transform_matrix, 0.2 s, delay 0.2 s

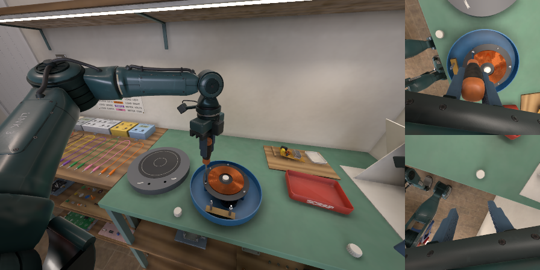R 367 -310 175, 0 -1 -100, 64 -77 0, 56. L 453 144 214, -1 0 -100, 96 -29 -1, 29. Base. Camera 114 32 486, 80 30 -51, 35 -94 0
right matrix: 0.771 0.636 -0.005 0.367 0.636 -0.771 -0.009 -0.310 -0.010 0.004 -1.000 0.175; gripper: 0.056
left matrix: 0.290 0.957 -0.007 0.453 0.957 -0.290 0.003 0.144 0.000 -0.007 -1.000 0.214; gripper: 0.029
base: 0.000 0.000 0.000

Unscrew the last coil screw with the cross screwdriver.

right matrix: 0.771 0.636 -0.004 0.367 0.636 -0.771 -0.009 -0.310 -0.009 0.004 -1.000 0.175
left matrix: 0.934 0.357 -0.006 0.451 0.357 -0.934 0.005 0.145 -0.003 -0.007 -1.000 0.217; gripper: 0.000
